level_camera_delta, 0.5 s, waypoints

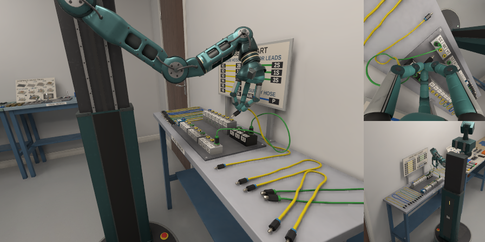R 209 167 665, -23 97 0, -64 -15 75, 3, tips 0 -10 151, 7 4 149, -10 6 151. Base. Camera 1230, -2 30 95, 100 6 0

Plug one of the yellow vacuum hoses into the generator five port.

R523463561511491462497t500503499i499499499m506497497 B500500500
